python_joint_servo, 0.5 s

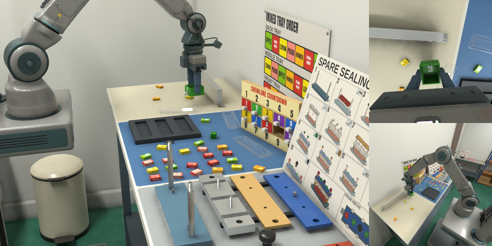R joints -13 39 -1 96 1 46 3, 591 112 68, 0 0 -100, 15 -99 0, 45. Torso joints 505. Base. Camera 205 -1472 558, 20 91 -36, 97 -22 -3
arm.servo_j([-0.220, 0.673, -0.017, 1.673, 0.013, 0.798, 0.046])
arm.gripper.move(0.045)
torso.move(0.505)
base.move(0.000, 0.000, 0.000)

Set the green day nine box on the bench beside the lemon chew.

arm.servo_j([-0.226, 0.776, -0.020, 1.623, 0.015, 0.737, 0.062])
arm.gripper.move(0.041)
